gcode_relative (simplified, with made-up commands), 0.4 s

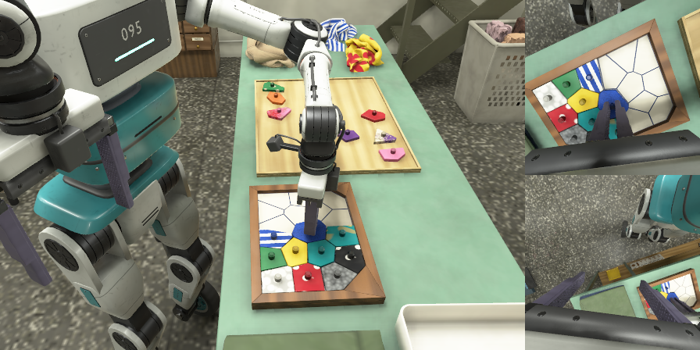R 300 -300 310, 0 0 -100, 0 100 0, 128. L 465 79 40, -1 0 -100, -22 97 1, 13. Base. Camera 662 -503 687, -36 68 -64, 89 46 -2

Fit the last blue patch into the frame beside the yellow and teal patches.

T2 G91 G1 X0.2 Y-0.3 Z-0.1 A0.0 B0.0 C0.0 S31.7
